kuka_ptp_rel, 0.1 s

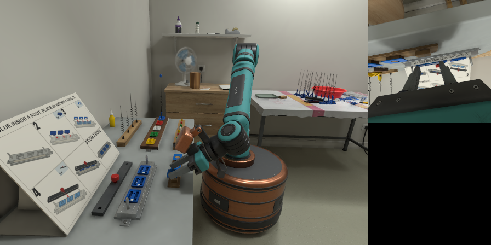R joints -73 24 95 -66 63 107, 474 747 50, 84 -4 -54, 2 100 -4, 47. Base. Camera 445 1354 434, -1 -94 -33, -100 0 1

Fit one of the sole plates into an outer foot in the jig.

PTP_REL {A1 0.52, A2 1.22, A3 -2.17, A4 0.13, A5 0.56, A6 -0.73}
GRIP(42.2)
